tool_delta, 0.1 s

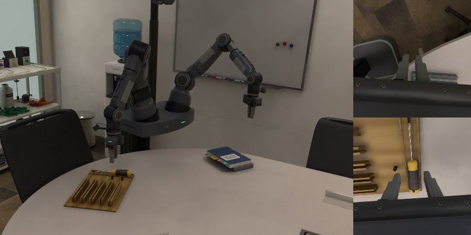R -263 741 1642, 0 100 0, 12 0 99, 44. L 466 636 2096, 0 100 0, 52 0 -85, 12. Base. Camera 836, 2 30 95, 100 -5 0

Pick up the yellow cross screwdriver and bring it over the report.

R499500522 L500500500 B500500500
